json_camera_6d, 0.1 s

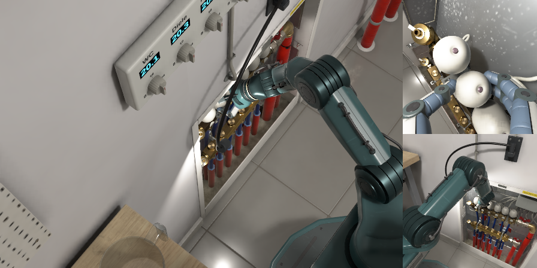R 44 -88 1745, -61 18 78, -35 -94 -6, 33, tips 0 -21 120, 10 23 122, -10 29 123. Camera 2206, -3 -38 -92
{"arm": {"position": [0.044, -0.088, 1.745], "rotation": [-0.717, 0.304, -0.628, -0.346, -0.936, -0.057], "gripper": 0.033, "thumb": [0.000, -0.021, 0.120], "index": [0.010, 0.023, 0.122], "middle": [-0.010, 0.029, 0.123]}}

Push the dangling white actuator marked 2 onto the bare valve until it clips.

{"arm": {"position": [0.045, -0.085, 1.756], "rotation": [-0.726, 0.297, -0.621, -0.349, -0.936, -0.040], "gripper": 0.019, "thumb": [0.000, 0.019, 0.093], "index": [0.010, -0.012, 0.105], "middle": [-0.010, -0.012, 0.106]}}
